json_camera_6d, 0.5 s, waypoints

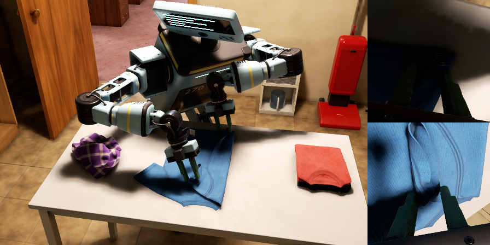R 28 189 1420, 34 92 18, 88 -25 -40, 32. L 170 30 1660, 23 91 36, 95 -12 -29, 32. Base. Camera 1813, -1 -83 -56
{"right": {"position": [0.028, 0.189, 1.420], "rotation": [0.321, -0.290, 0.902, 0.884, -0.249, -0.395], "gripper": 0.032}, "left": {"position": [0.170, 0.030, 1.660], "rotation": [0.219, -0.404, 0.888, 0.949, -0.123, -0.290], "gripper": 0.032}, "base": [0.000, 0.000, 0.000]}

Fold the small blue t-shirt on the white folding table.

{"right": {"position": [0.024, 0.188, 1.419], "rotation": [0.317, -0.286, 0.904, 0.891, -0.237, -0.387], "gripper": 0.036}, "left": {"position": [0.166, 0.030, 1.660], "rotation": [0.217, -0.406, 0.888, 0.954, -0.103, -0.281], "gripper": 0.036}, "base": [0.000, 0.000, 0.000]}
